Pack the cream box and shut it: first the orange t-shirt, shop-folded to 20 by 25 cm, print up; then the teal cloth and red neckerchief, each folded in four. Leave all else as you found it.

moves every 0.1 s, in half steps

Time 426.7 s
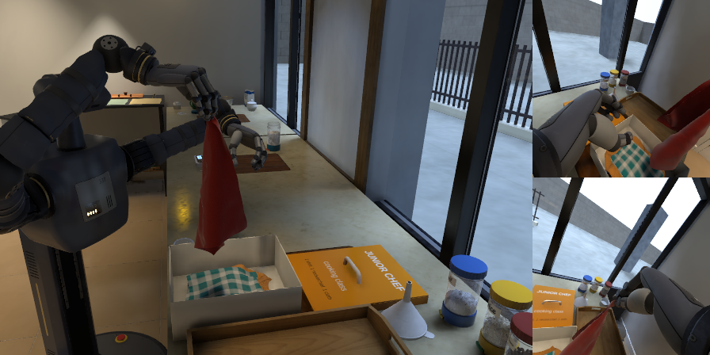C520 R472537461552585504584450478000t514543625i522550625m504549625r488547622l472549609e384556415 L487582513493565424402509517036t515479624i521428626m504427625r487427621l472425609e454583628

hold
hold
hold
hold
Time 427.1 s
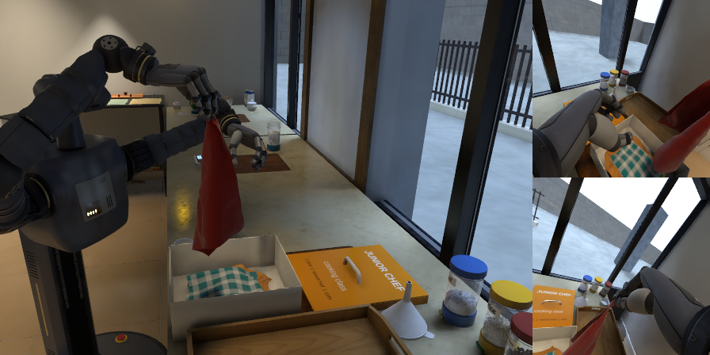C520 R472537461552585504584450478000t514543625i522550625m504549625r488547622l472549609e384556415 L487582513493565424402509517036t515479624i521428626m504427625r487427621l472425609e454583628

hold
hold
hold
hold
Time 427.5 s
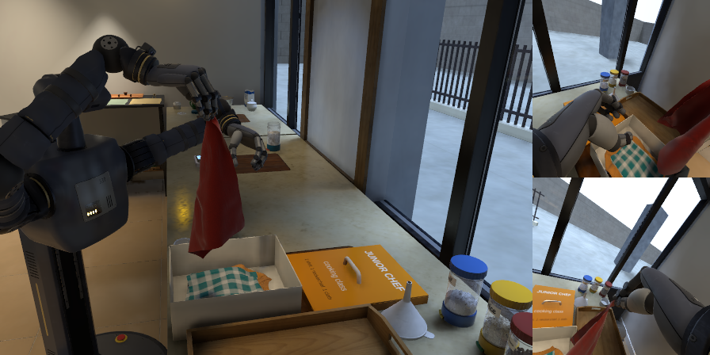C520 R472537461552585504584450478000t514543625i522550626m504549625r488547622l472549609e384556415 L487582513493565424402509517036t515479624i521428626m504427625r487427621l472425609e454583628

hold
hold
hold
hold
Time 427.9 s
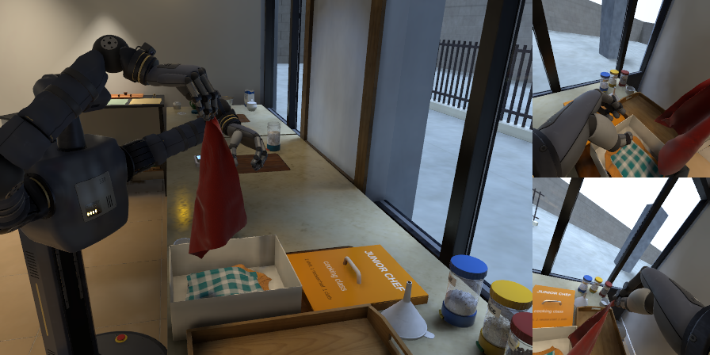C520 R472537461552585504584450478000t514543625i522550626m504549625r488547622l472549609e384556415 L487582513493565424402509517036t515479624i521428626m504427625r487427621l472425609e454583628

hold
hold
hold
hold
hold
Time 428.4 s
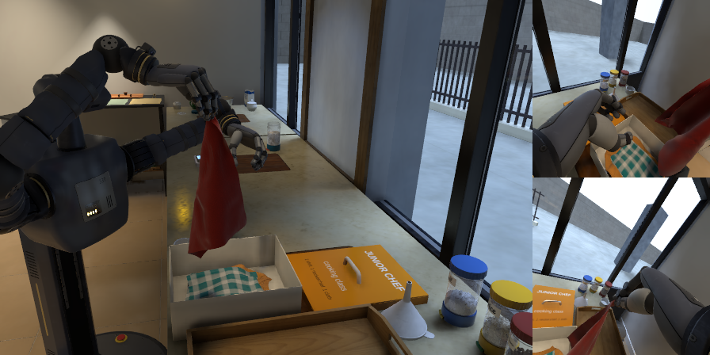C520 R472537461552585504584450478000t514543625i522550626m504549625r488547622l472549609e384556415 L487582513493565424402509517036t515479624i521428626m504427625r487427621l472425609e454583628

hold
hold
hold
hold
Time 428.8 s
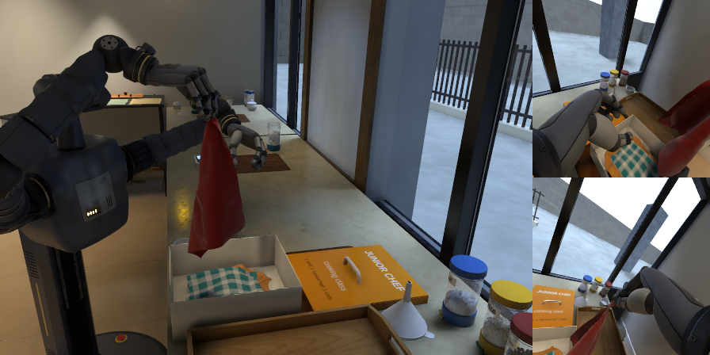C520 R472537461552585504584450478000t514543625i522550626m504549625r488547622l472549609e384556415 L487582513493565424402509517036t515479624i521428626m504427625r487427621l472425609e454583628

hold
hold
hold
hold
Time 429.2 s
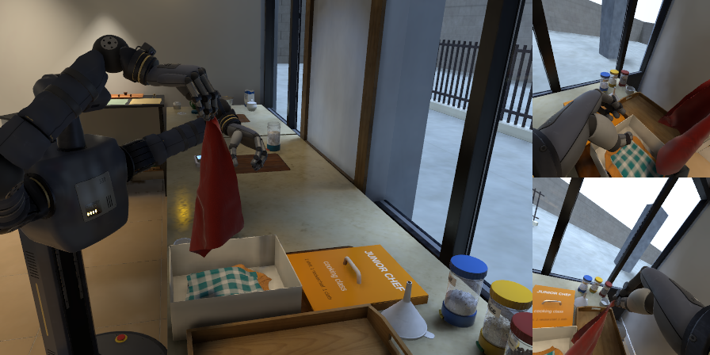C520 R472537461552585504584450478000t514543625i522550626m504549625r488547622l472549609e384556415 L487582513493565424402509517036t515479624i521428626m504427625r487427621l472425609e454583628

hold
hold
hold
hold
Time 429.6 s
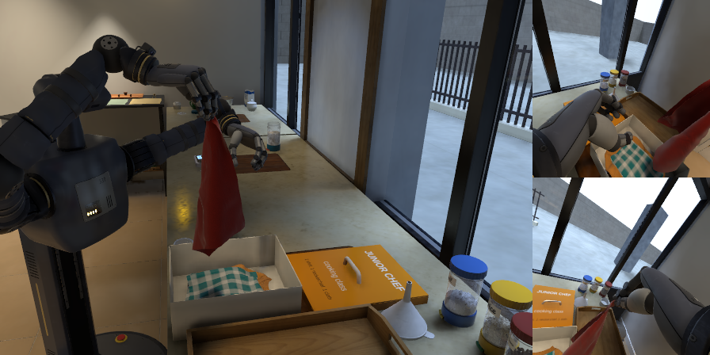C520 R472537461552585504584450478000t514543625i522550626m504549625r488547622l472549609e384556415 L487582513493565424402509517036t515479624i521428626m504427625r487427621l472425609e454583628

hold
hold
hold
hold
B500500502
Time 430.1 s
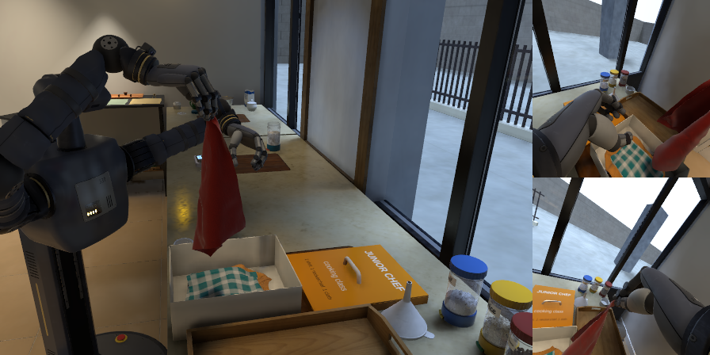C520 R472537461552585504584450478000t514543625i522550626m504549625r488547622l472549609e384556415 L487582513493565424402509517036t515479624i521428626m504427625r487427621l472425609e454583628

B500500509
B500500521
R501500504 L500500503 B500500532
B500500541
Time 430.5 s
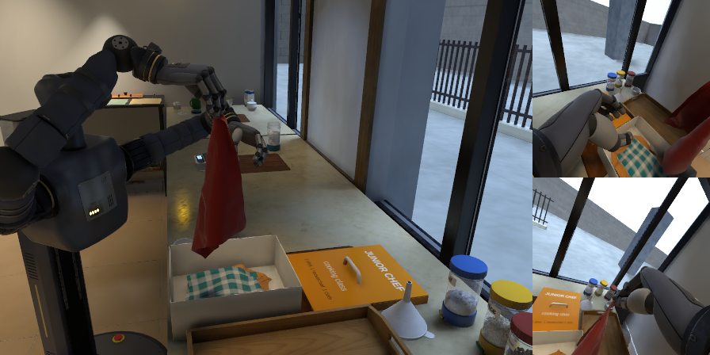C520 R477537470551585508585450484000t513543625i522550626m504549625r488547622l472549609e390556417 L488582522498565424401509510036t515479624i521428626m504427625r487427621l472425609e449583634

L500500506 B500500550
B500500558
B500500565
R500500503 B500500571
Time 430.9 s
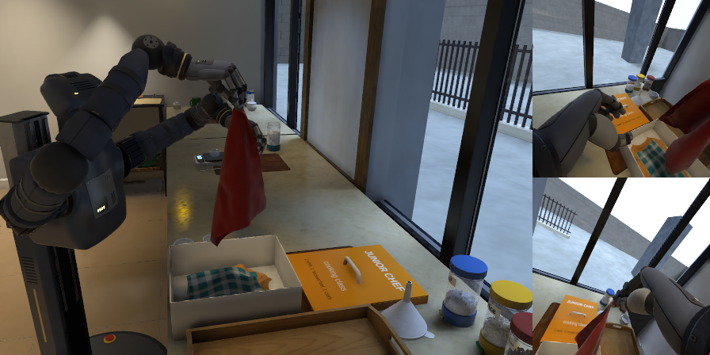C520 R486537493549585517587450499000t513544625i522550625m504550626r488547622l472549609e409556424 L488582547512565425401509492036t515479624i521428626m504427625r487427621l472425609e430583648

R500500503500498500500 B500500576
Re496496498 L500500503499498501500 B500500579
B500500581
B500500581
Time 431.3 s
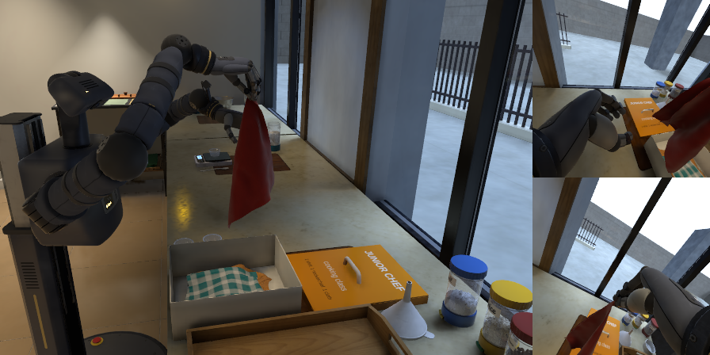C520 R491537525543586528584450520000t513544625i522550625m504550626r488547622l472549609e431555440 L481582578530564429406508468036t515479624i521428626m504427625r487427621l472425609e401583663

B500500581
B500500579
B500500576
B500500571
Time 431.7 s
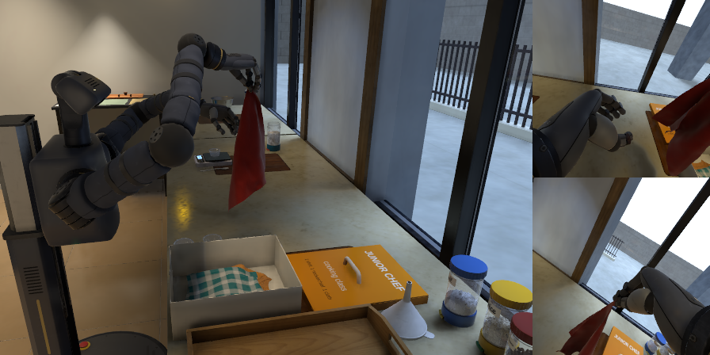C520 R489537557536586537577450539000t513544625i522549625m504551626r488547622l472549609e451555461 L467582606545564438415508447036t515479624i521428626m504427625r487427621l472425609e369583671

B500500565
B500500558
B500500550
L502500496 B500500541
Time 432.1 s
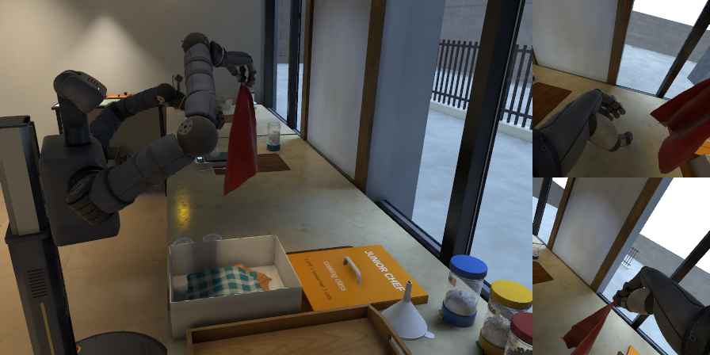C520 R483537580529586543570450552000t512544625i522549625m504551626r488547622l472549609e462555479 L453582624555564446425508434036t515479624i521428626m504427625r487427621l472425609e344583671

B500500531
R502498496 B500500521
B500500511
R502500496 L503498497501502499500
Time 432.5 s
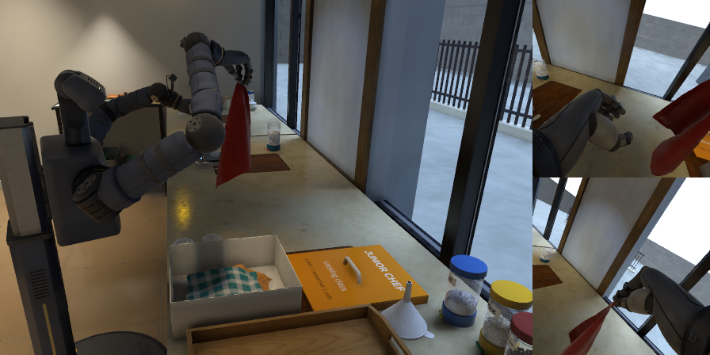C520 R480537586527586544567450555000t512544625i522549625m504551626r488547622l472549609e465555487 L448582629558564449429509430036t515479624i521428626m504427625r487427621l472425609e335583670

hold
L501500499500500500500
hold
L499500501
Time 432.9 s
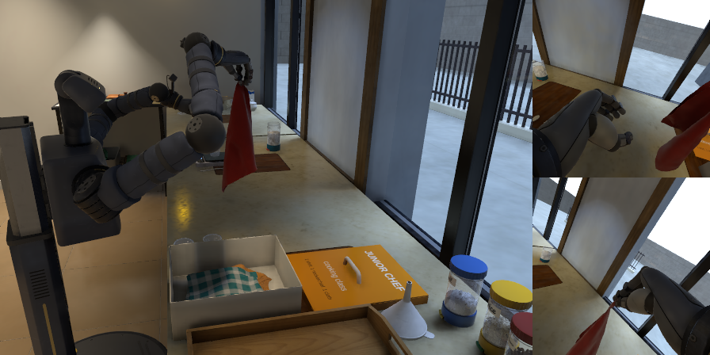C520 R480537586527585545567450555000t512544625i522549625m504551626r488547622l472549609e465555486 L448582629558564449429509431036t515479624i521428626m504427625r487427621l472425609e335583670

hold
hold
hold
R499502501497498497500 L501504501
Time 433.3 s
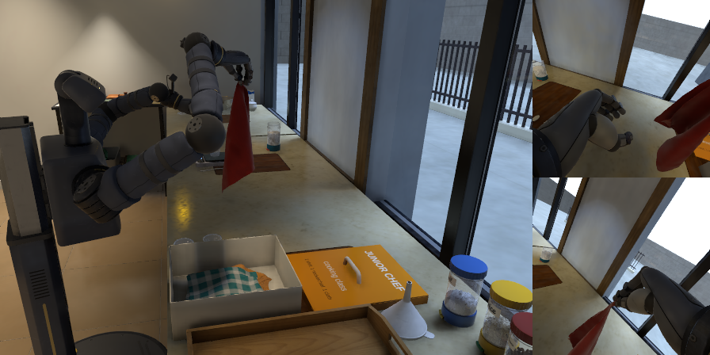C520 R480537586527585545567450555000t512544625i522549625m504551626r488547622l472549609e465555486 L448582629557564449429509431036t515479624i521428626m504427625r487427621l472425609e335583670

R500504503494498494500 L501510501497502500500
R500508506489496491500 L504516502496504498500
R500510508486496488500 L506520503494506497500
R501512510485494487500 L506524506494506497500
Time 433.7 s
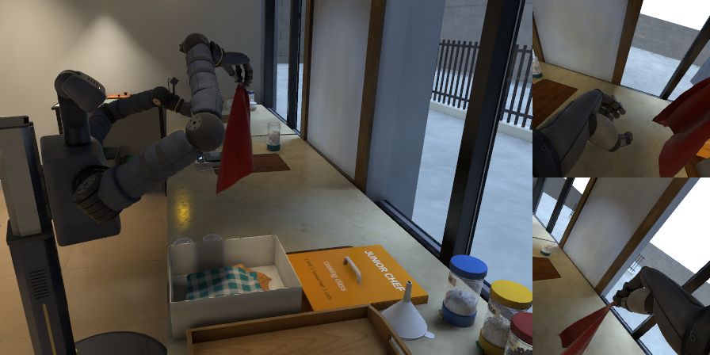C520 R481539587532587538562450561000t512544625i522549625m504551626r488547622l472549609e465555488 L449585629557562445426508433036t515479624i521428626m504427625r487427621l472425609e334585671

R501512510483494485500 L507526507492506497500
R501514510482492484500 L507526504492506497500
R498514510482492484500 L507528504492506497500
R500514508482494484500 L507528504494506497500
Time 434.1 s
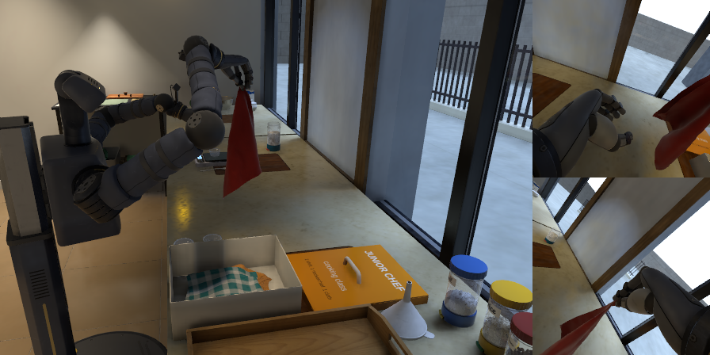C520 R481541589539587530553452570000t512544625i522549625m504551626r488547622l472549609e465554490 L450590630555558440424506435036t515479624i521428626m504427625r487427621l472425609e333588671

R501514510482494484500 L508526506494506497500i500501500m500501500r500501500l500501500
R501514510482494484500 L508526506492506497500
R501514510483492485500 L508528506492506497500t500499500
R500514508483492485500 L507528504493508498500
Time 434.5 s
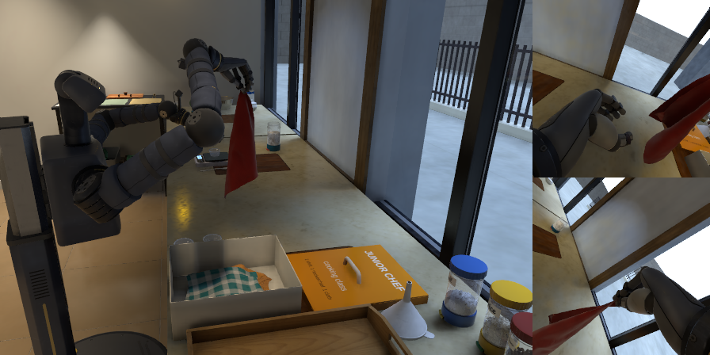C520 R482544590548585521544456578000t512545625i522549625m504551626r488547622l472549609e464553493 L452596631554553435421504439035t515479624i521428626m504428625r487428621l472426609e332592671

R500516508482494484500 L507528504493508498500
R498516510482494484500e493490510 L507526504492506497500
R500514511481494485500 L507526504493506496500
R500514508482494484500 L507528504494506497500
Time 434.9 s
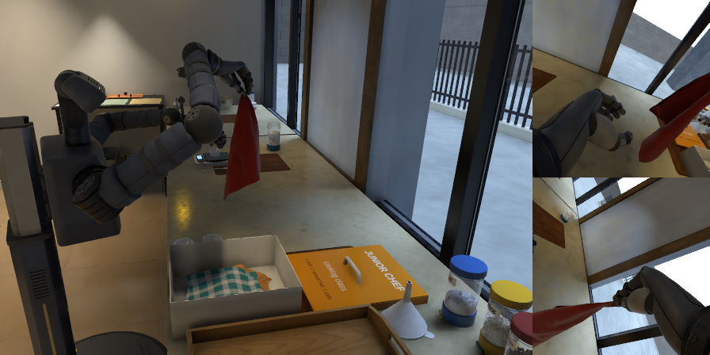C520 R482548592558581510535464586000t512545625i522549625m504551626r488547622l472549609e463552495 L454603632551548428418502443034t515478624i521429626m504428625r487428621l472426609e332594672

R500514508483492485500 L507528504493506498500
R501516510483492485500 L508526503492506497500
R501516510482494484500 L508526503492506497500
R500516508482494484500 L508528506494506497500
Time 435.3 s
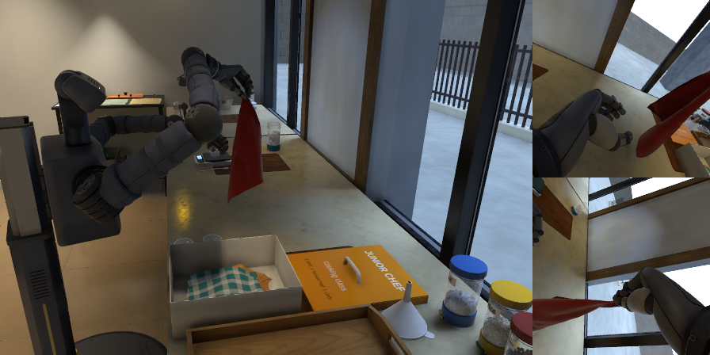C520 R483551594567575504527472592000t512545625i522549625m504551626r488547622l472549609e463552498 L455608632548543424415501447034t515478624i521429626m504428625r487428621l472426609e333597672

R500514508482494484500 L508526506494506497500e506512500
R500514508483494485500 L507524504493506498500e506510500
R500512506486494488500 L506522503493506498500e506514500
R500510506489494491500 L503518503494504497500e503514500
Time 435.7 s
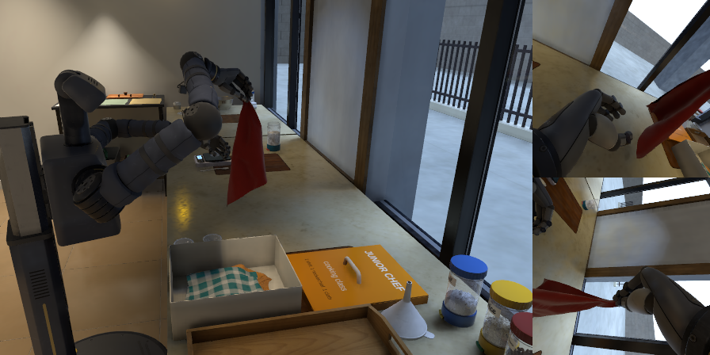C520 R483554596574568498520480596000t512545625i522549625m504551626r488547622l472549609e462551500 L457613633545539420413500451034t515478624i521429626m504428625r487428621l472426609e334600672

R501506504492496494500 L503514503
R500502503496498496500
R499500499499500499500
R499500499
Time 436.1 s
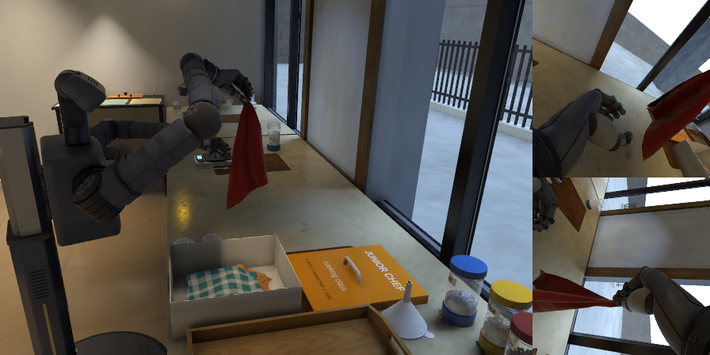C520 R483554596575566497518483597000t512545625i522549625m504551626r488547622l472549609e462551500 L457615633545538419413500451034t515478624i521429626m504428625r487428621l472426609e335601672

hold
L500500500
hold
hold
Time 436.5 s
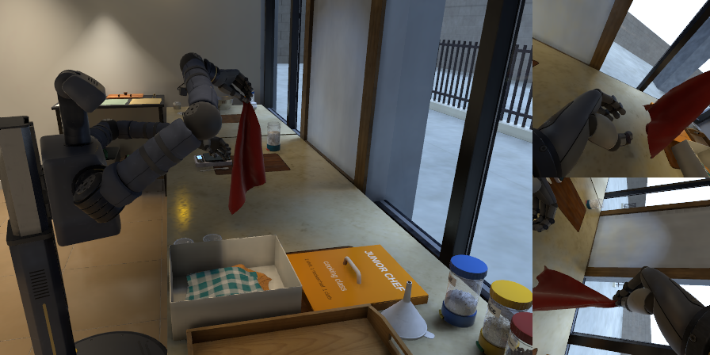C520 R483554596575566497519483597000t512545625i522549625m504551626r488547622l472549609e462551500 L457614634545538419413500451034t515478624i521429626m504428625r487428621l472426609e335601672

hold
hold
hold
hold
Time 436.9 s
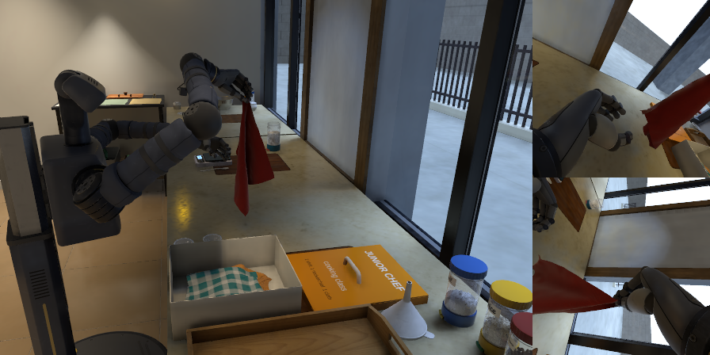C520 R483554596575566497519483597000t512545625i522549625m504551626r488547622l472549609e462551500 L457615633545538419413500451034t515478624i521429626m504428625r487428621l472426609e335601672

hold
hold
hold
hold
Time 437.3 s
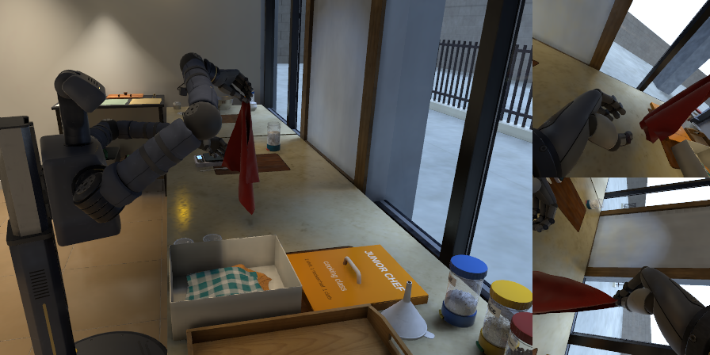C520 R483554596575566497519483597000t512545625i522549625m504551626r488547622l472549609e462551500 L457615633545538419413500451034t515478624i521429626m504428625r487428621l472426609e335601672

hold
hold
hold
hold
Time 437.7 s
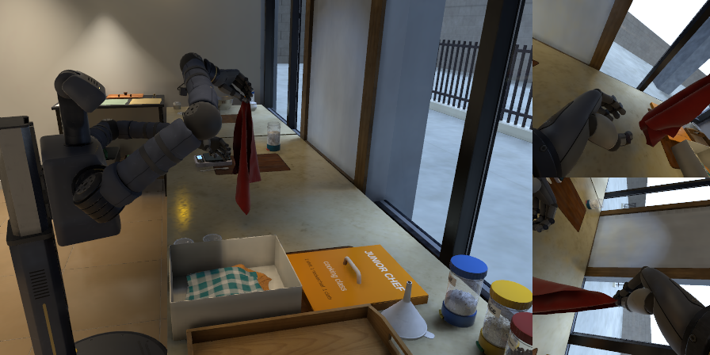C520 R483554596575566497519483597000t512545625i522549625m504551626r488547622l472549609e462551500 L457614633545538419413500451034t515478624i521429626m504428625r487428621l472426609e335601672

hold
hold
hold
hold
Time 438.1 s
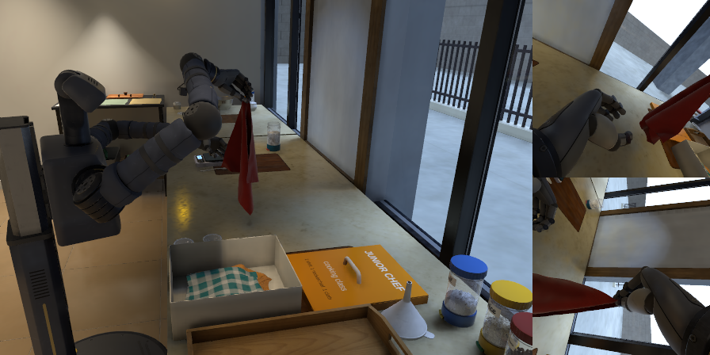C520 R483554596575566497519483597000t512545625i522549625m504551626r488547622l472549609e462551500 L457614633545538419413500451034t515478624i521429626m504428625r487428621l472426609e335601672

hold
hold
hold
hold
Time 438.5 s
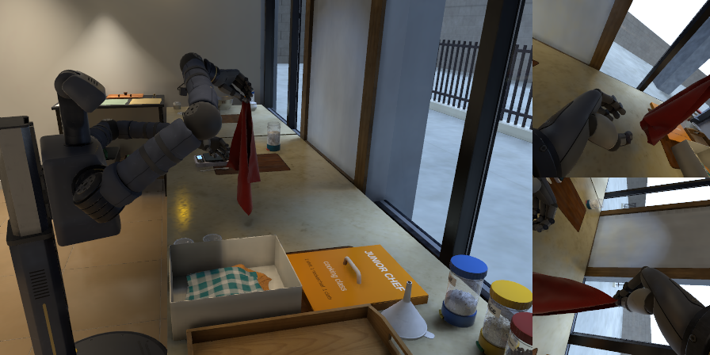C520 R483554596575566497519483597000t512545625i522549625m504551626r488547622l472549609e462551500 L457614633545538419413500451034t515478624i521429626m504428625r487428621l472426609e335601672

hold
hold
hold
hold
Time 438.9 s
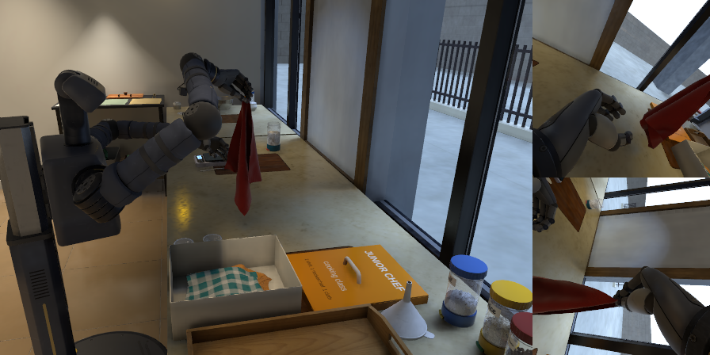C520 R483554596575566497519483597000t512545625i522549625m504551626r488547622l472549609e462551500 L457615633545538419413500451034t515478624i521429626m504428625r487428621l472426609e335601672

hold
hold
hold
hold
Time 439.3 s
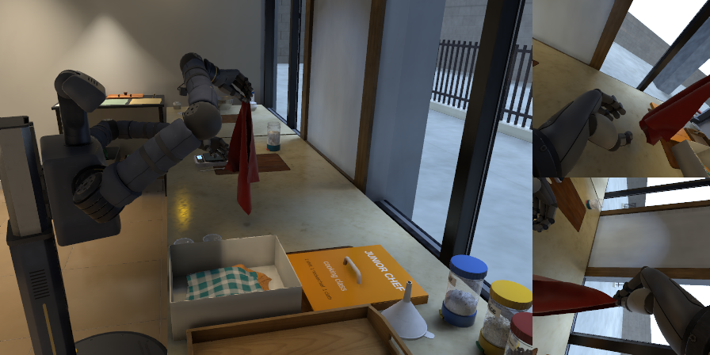C520 R483554596575566497519483597000t512545625i522549625m504551626r488547622l472549609e462551500 L457614633545538419413500451034t515478624i521429626m504428625r487428621l472426609e335601672

hold
hold
hold
hold
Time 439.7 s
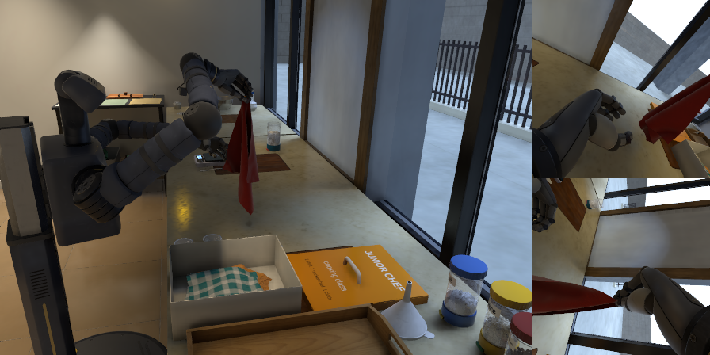C520 R483554596575566497519483597000t512545625i522549625m504551626r488547622l472549609e462551500 L457614633545538419413500451034t515478624i521429626m504428625r487428621l472426609e335601672

hold
hold
hold
hold
